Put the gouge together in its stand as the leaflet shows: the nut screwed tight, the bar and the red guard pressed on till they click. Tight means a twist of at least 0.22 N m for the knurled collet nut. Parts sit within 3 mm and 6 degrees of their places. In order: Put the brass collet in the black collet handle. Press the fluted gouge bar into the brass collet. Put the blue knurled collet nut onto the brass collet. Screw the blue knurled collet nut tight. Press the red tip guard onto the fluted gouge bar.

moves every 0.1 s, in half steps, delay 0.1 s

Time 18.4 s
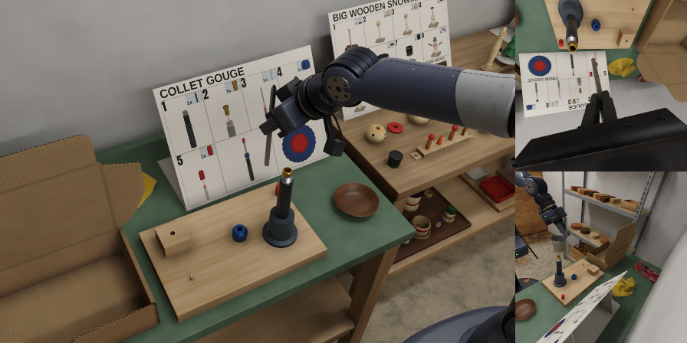C546 R511655425453578542433499426009e599580348

R533514504
R517514503
R505510502
hold
R502500499
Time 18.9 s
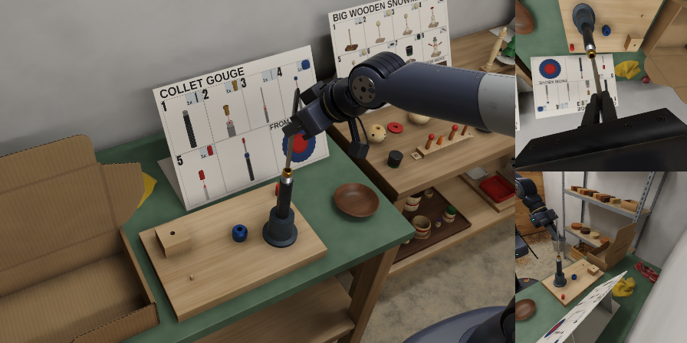C546 R520658426453578542433500426009e602579346

hold
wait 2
R503510501
R504522500
R504530500
R504536500
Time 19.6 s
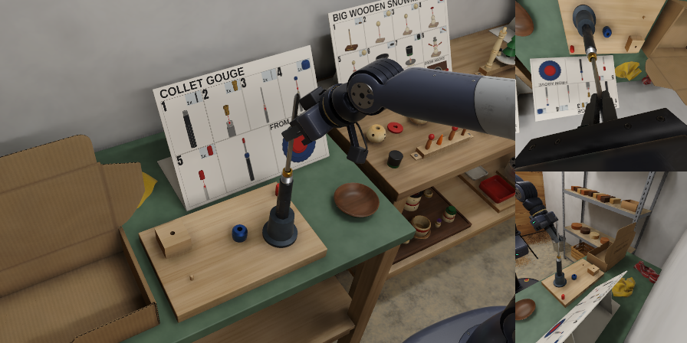C546 R520662426453578542433500426009e602579347

R503544501
R502550499
R502550499
R502550499
R502540499
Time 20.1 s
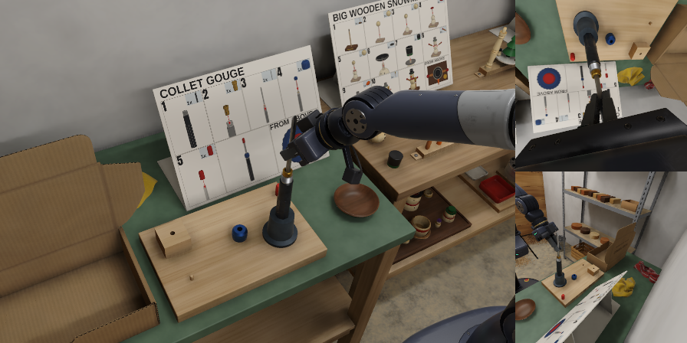C546 R520675426453578542433500426009e597581351

R502534499
R502524499
R502518499
R502520499
R502522499
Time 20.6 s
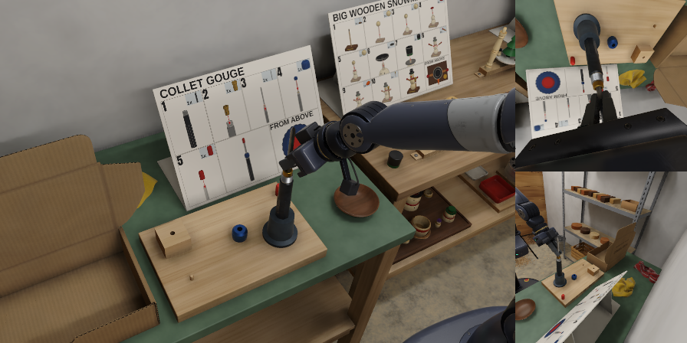C546 R520680426453577543433500426009e594582354

hold
hold
R502510499
R502502499
R502496499
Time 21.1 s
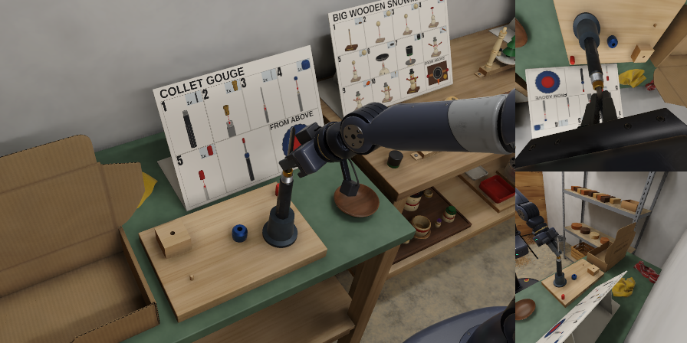C546 R520680426452577543433500426009e594582354

R504494498
hold
hold
hold
R501496497500500500521
hold
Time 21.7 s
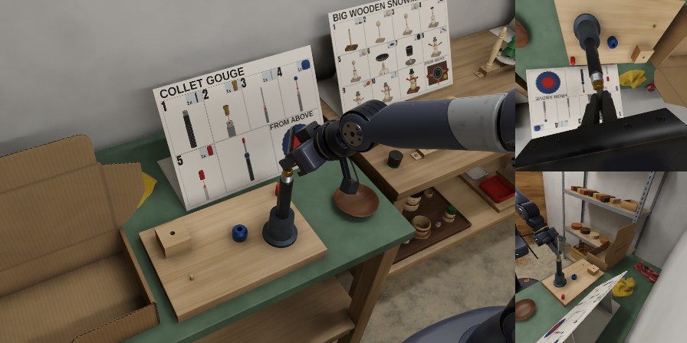C546 R520680426453577542433500426009e594582354

hold
hold
hold
hold
R505498497
R518496487500506500500
